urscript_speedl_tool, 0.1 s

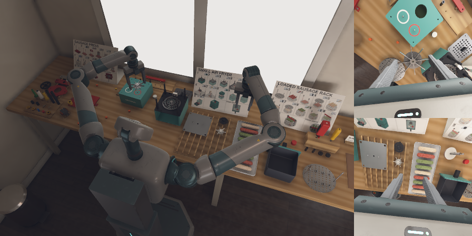R 345 1129 974, 0 100 0, 94 0 -34, 62. L -315 1180 1241, 0 100 0, 84 0 55, 95. Base. Camera 1446, -3 78 62, 100 4 0

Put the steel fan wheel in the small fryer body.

speedl(in_tool([0.000, 0.003, 0.001, 0.00, 0.00, 0.00]), a=5) # right
rq_move(131) # right
speedl(in_tool([-0.164, 0.170, -0.011, 0.03, 0.02, 0.11]), a=5) # left
rq_move(86) # left
set_base([0.000, 0.000, 0.00])
